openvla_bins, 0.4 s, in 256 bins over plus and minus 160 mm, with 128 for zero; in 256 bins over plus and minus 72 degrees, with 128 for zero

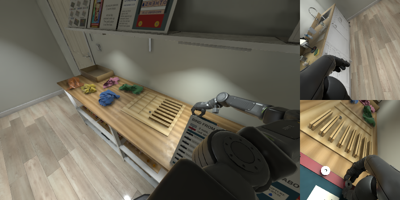R 348 116 747, 0 78 62, -77 -40 50, 16, tips 14 31 124, 24 61 125, 6 64 126, -10 40 58, -22 41 53. L -474 303 66, 0 78 62, 96 18 -22, 96, tips 15 12 123, 21 -106 124, 4 -106 125, -13 -107 122, -28 -104 102. Base. Head -43 39. Camera 622, 0 -78 -62

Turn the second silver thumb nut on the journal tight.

129 128 128 128 93 100 61 128 126 128 128 131 128 128 130 128 128 128 132 128 127 131 128 128 128 128 128 128 255 128 128 128 128 128 128 128 128 128 128 128 128 128 128 128 128 128 128 128 128
